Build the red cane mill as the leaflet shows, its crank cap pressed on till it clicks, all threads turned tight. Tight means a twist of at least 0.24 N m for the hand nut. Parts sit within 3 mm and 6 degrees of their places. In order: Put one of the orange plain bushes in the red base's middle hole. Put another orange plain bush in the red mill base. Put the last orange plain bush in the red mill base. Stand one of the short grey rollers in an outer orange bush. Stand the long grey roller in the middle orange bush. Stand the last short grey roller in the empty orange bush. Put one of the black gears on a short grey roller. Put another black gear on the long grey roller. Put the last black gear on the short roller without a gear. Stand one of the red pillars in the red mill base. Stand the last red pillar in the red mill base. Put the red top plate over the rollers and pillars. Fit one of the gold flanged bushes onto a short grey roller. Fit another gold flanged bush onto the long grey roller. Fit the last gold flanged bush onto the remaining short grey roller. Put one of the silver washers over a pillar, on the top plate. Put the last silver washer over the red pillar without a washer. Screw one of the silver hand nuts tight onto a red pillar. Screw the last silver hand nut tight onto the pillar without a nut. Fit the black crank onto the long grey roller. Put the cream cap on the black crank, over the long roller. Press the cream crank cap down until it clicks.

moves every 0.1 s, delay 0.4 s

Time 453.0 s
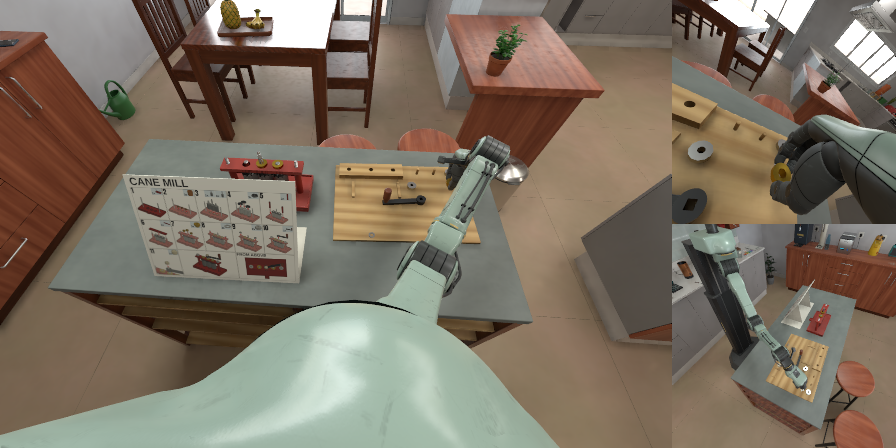C556 R593667413500600501529500596023t519535648i531577650m507576649r486550568e544629310 E511556

R451478501499498500500
R450478501
R450479500499498501500
R450479500
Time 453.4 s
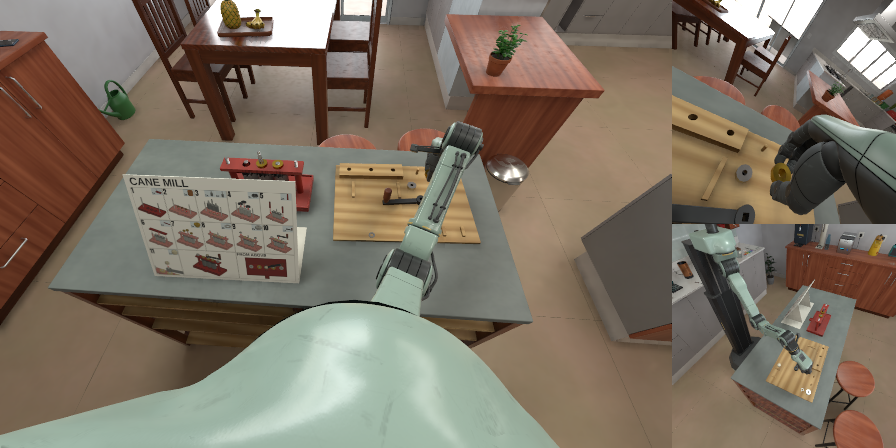C556 R572656412500600500527500596023t519535648i531577650m507576649r486551567e535634310 E511556

R451480500500499501500
R450480501500498501500
R450481501
R450481501499498500500
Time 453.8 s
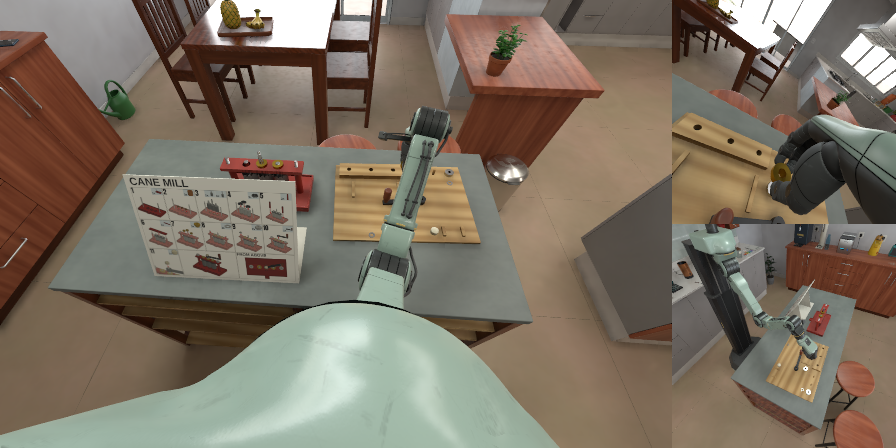C556 R550647412500600500525500597023t519535648i531577650m507576649r486551567e525635312 E511556

R450482500
R450482500
R450483500500498501500
R449484500
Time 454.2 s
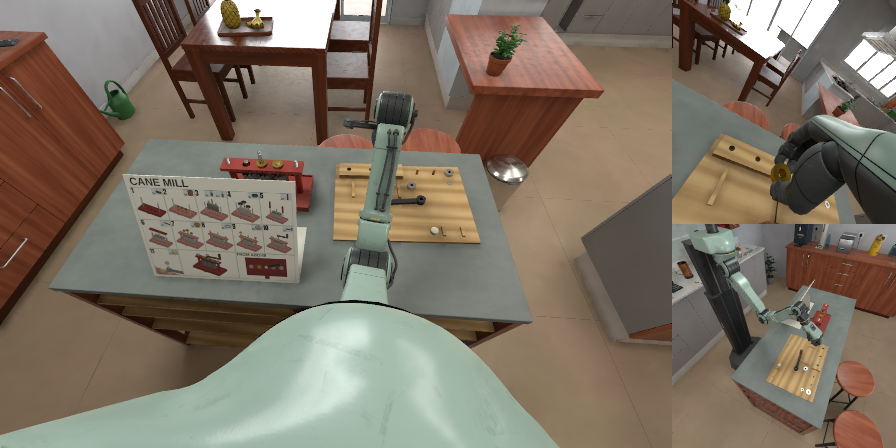C556 R528638412499600500523500597023t519535648i531577650m507576649r486551567e515634315 E511556

R449485500500498500500
R449486500
R449487501499499501500
R448488500499498501500
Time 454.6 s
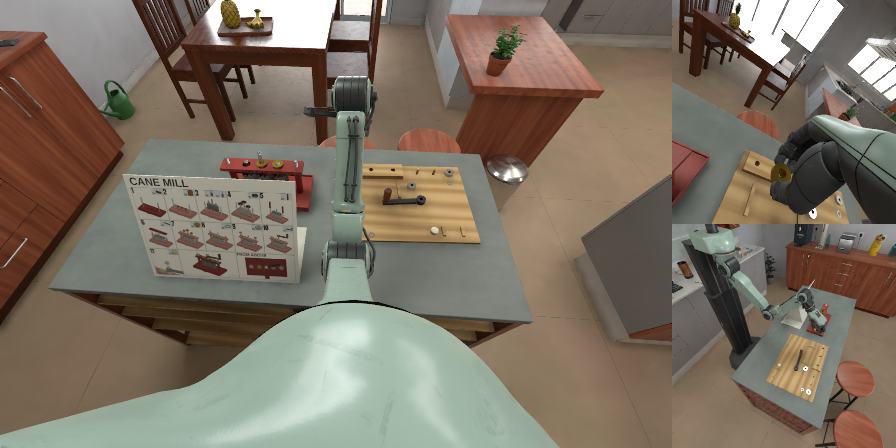C556 R505630411499600500520500598023t519535648i531577650m507576649r486551567e504631318 E511556

R448489500
R448491500500498500500
R447493500
R447497500501498501500
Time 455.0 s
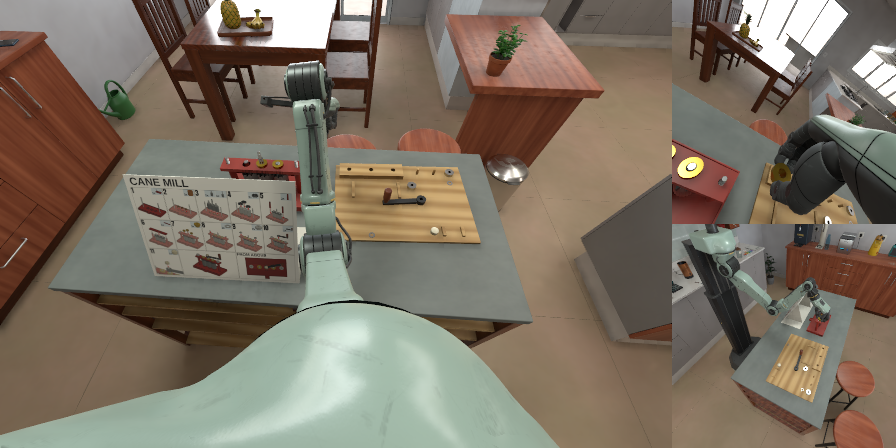C556 R482625411499600499518501598023t519535648i531577650m507576649r486551567e491627321 E511556

R448502500
R449507500500499500500
R453516500500499500500
R460525500
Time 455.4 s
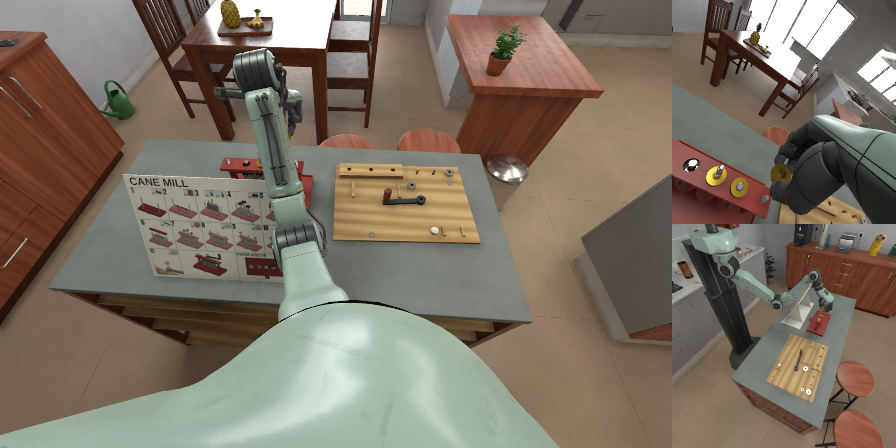C556 R459621411499600499516501599023t519535648i531577650m507576649r486551567e478622321 E511556

R473532500500499501500
R486532500i496479492
R495524500
R500515500
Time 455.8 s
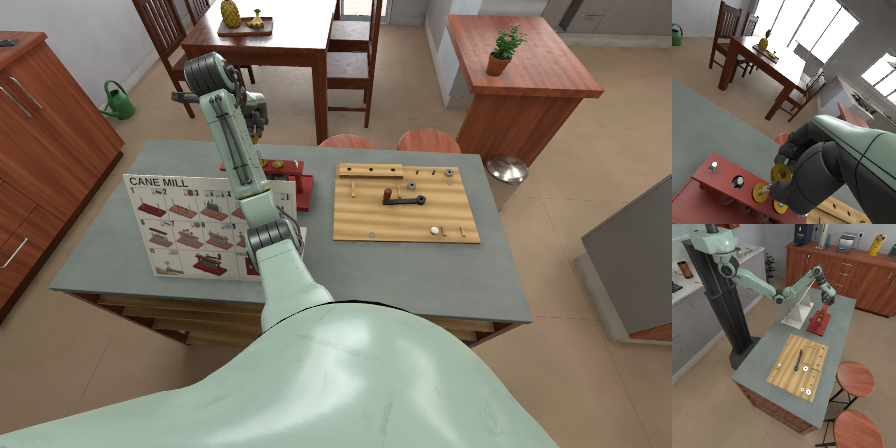C556 R437626410499600499514501599023t519535648i531577650m507576649r486551567e468621318 E511556

R501508500
R501504500
hold
hold
